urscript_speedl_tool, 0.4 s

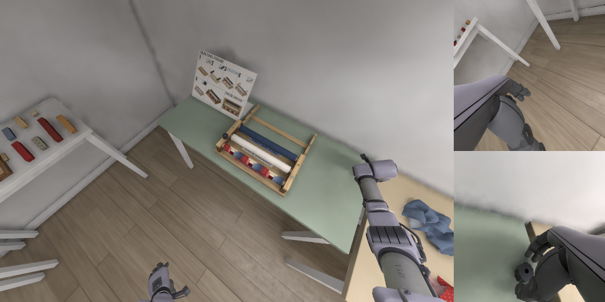R 734 773 267, -1 100 0, 97 0 24, 47, tips 15 15 124, 23 78 125, 5 78 125, -11 40 66, -27 38 59. L -250 844 -181, -1 97 -26, 58 -20 -79, 96, tips 15 12 123, 26 -105 124, 5 -106 125, -16 -106 122, -40 -102 103. Base. Camera 1597, 0 88 47, 100 0 0

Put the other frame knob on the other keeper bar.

speedl(in_tool([-0.001, 0.000, 0.016, 0.00, 0.00, 0.00]), a=5) # right
rq_move(128) # right
set_thumb([0.000, 0.000, 0.000]) # right
set_index([0.000, 0.000, 0.000]) # right
set_middle([0.000, 0.000, 0.000]) # right
set_ring([0.000, 0.000, 0.000]) # right
set_little([0.000, 0.000, 0.000]) # right
speedl(in_tool([0.000, 0.000, 0.000, 0.00, 0.00, 0.00]), a=5) # left
rq_move(0) # left
set_thumb([0.000, 0.000, 0.000]) # left
set_index([0.000, 0.000, 0.000]) # left
set_middle([0.000, 0.000, 0.000]) # left
set_ring([0.000, 0.000, 0.000]) # left
set_little([0.000, 0.000, 0.000]) # left
set_base([0.000, -0.001, 0.000])
